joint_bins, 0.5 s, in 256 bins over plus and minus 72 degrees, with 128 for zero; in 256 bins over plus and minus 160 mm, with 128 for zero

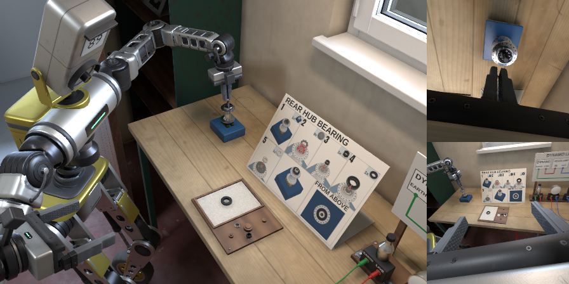R joints 16 64 47 103 -50 97 -32, 321 -373 441, 47 84 -26, 88 -46 10, 110. L joints 88 91 -80 110 -89 93 151, 355 449 182, 8 0 -100, 74 68 6, 5. Torso joints 417. Base. Camera 664 -742 1019, -22 73 -65, 96 29 0

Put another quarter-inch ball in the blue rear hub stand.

128 128 128 128 128 128 128 255 121 131 124 122 128 123 132 0 128 128 128 128
